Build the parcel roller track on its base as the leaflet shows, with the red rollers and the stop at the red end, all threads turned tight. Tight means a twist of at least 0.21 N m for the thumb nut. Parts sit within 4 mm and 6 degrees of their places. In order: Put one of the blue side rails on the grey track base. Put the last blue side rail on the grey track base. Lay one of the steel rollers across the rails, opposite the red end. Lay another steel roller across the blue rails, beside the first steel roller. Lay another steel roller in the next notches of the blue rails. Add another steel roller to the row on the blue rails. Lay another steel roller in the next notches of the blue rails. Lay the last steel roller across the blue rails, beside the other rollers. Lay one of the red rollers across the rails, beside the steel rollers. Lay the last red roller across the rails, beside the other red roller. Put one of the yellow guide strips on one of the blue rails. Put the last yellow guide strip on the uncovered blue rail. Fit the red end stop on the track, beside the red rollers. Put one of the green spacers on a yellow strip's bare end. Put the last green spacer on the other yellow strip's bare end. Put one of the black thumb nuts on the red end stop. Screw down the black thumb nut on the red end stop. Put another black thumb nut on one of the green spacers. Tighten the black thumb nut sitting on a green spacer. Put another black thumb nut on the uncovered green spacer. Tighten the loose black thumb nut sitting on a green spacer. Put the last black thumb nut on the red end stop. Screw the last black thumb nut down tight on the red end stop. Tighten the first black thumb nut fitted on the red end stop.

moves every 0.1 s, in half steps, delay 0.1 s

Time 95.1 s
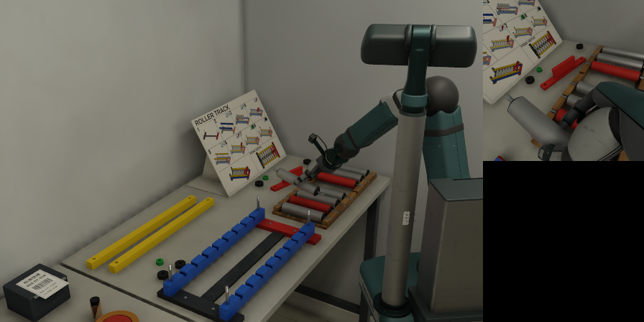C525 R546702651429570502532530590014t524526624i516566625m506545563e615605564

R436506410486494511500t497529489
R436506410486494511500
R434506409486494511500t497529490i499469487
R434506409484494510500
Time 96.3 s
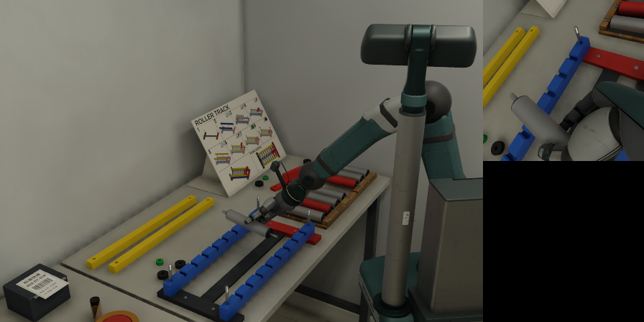C525 R505705594417550474514563577014t523527624i515567625m506545563e607605555

R437506408483496503500
R439508409484498501500
R441512415484498501500
R445518421486498502500t498529489i505471488
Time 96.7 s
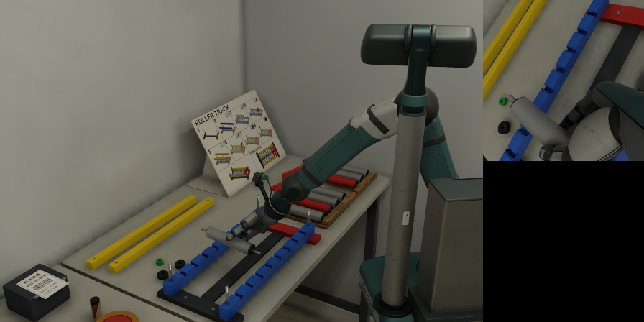C525 R492707575417545467512572568014t521527624i515567625m506545563e599607553

R452528429488498501500
R458538438489500499500
R472544456491500500500t505528490i495470487
R485542475t512526490
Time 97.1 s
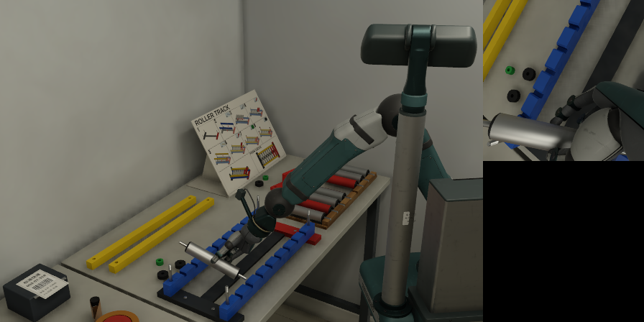C525 R481713559417542463512578561010t510530623i529565625m506545563e589611551

R494526488t516526490i495470486
R497508496i504472488
hold
Rt501529489i504472489
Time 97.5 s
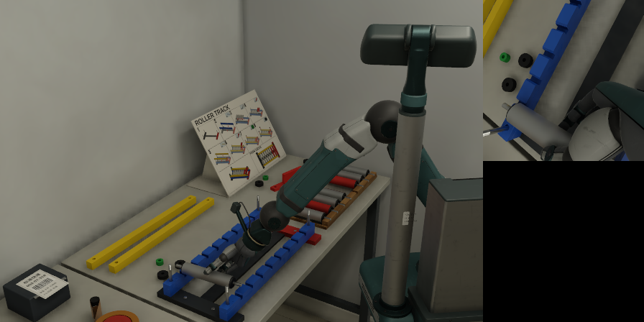C525 R479718556417541462511579560014t521527624i516567625m506545562e584614550

R500500500499502502500i498470487
R503504499495506506500i494469486
R504512497493508510500t505530489
R503512499495506506500t509529489i500470487
